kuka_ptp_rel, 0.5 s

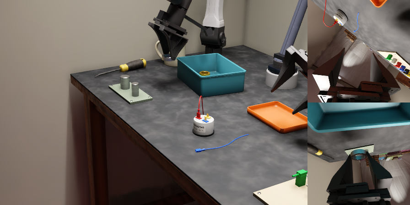R joints 33 -6 114 48 105 30, 330 -151 109, 47 0 -88, 1 100 1, 44. L joints -30 -54 152 30 57 8, 281 315 116, 84 -14 -52, -12 89 -44, 75. Camera 1082 1132 569, -44 -81 -39, -88 48 0

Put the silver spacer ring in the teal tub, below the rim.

R: PTP_REL {A1 19.23, A2 -9.74, A3 8.09, A4 7.06, A5 6.33, A6 18.86}
R: GRIP(34.0)
